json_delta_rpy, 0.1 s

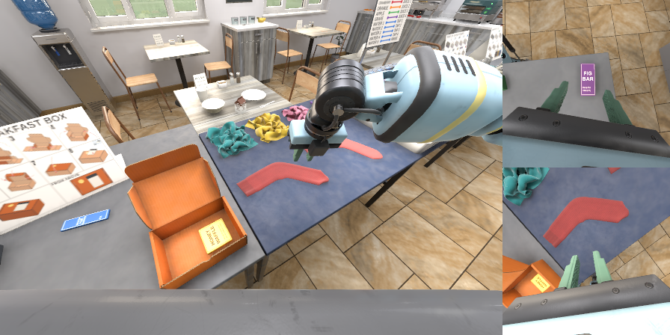R 495 -140 245, 28 1 -96, 4 -100 0, 26. L 45 696 117, -50 -17 -85, -19 98 -9, 65. Base. Head 0 48. Camera 165 0 566, 67 0 -74, 0 -100 0

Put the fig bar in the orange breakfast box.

{"left": {"position": {"x": -2.2, "y": 1.5, "z": -4.6}, "rotation": {"roll": 1.0, "pitch": 0.4, "yaw": 1.9}}}
